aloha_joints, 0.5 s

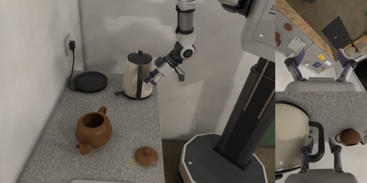R joints 119 3 131 30 49 13, 491 -340 938, 49 -38 -79, 67 75 5, 48. L joints 134 0 53 0 -80 0, 680 249 1266, 0 0 -100, 0 100 0, 96. Torso joints 758. Camera 1092 173 1477, -58 -55 -60, -72 69 7
[2.339, 0.000, 0.933, 0.000, -1.403, -0.001, 1.00, 2.069, 0.047, 2.279, 0.523, 0.861, 0.223, 0.50, 0.758]

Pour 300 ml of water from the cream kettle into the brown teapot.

[2.340, 0.001, 0.935, 0.000, -1.402, -0.001, 1.00, 2.006, 0.143, 2.146, 0.514, 0.826, 0.115, 0.50, 0.758]
